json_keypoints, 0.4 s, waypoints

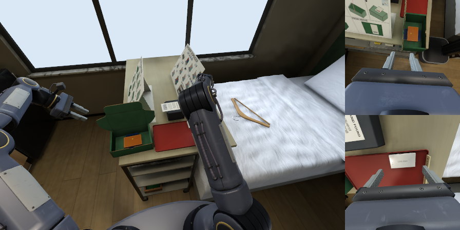R 598 -287 109, 0 0 -100, -2 -100 0, 110. L 601 301 220, 2 -61 -79, -100 -3 0, 40. Base. Head -12 47. Camera 52 -16 728, 67 -14 -73, -21 -98 0
{"right": {"points": [598.7, -287.2, 229.1, 599.8, -221.9, 109.4, 596.6, -351.5, 108.9]}, "left": {"points": [598.8, 373.9, 315.4, 571.1, 299.9, 220.3, 631.0, 301.8, 220.2]}, "base": [0.0, 0.0, 0.000], "head": [-0.210, 0.820]}

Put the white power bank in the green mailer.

{"right": {"points": [597.3, -287.1, 139.2, 598.6, -222.0, 19.3, 595.5, -351.7, 19.0]}, "left": {"points": [598.8, 374.0, 315.3, 571.1, 300.0, 220.2, 631.0, 301.9, 220.1]}, "base": [0.0, -0.2, 0.000]}
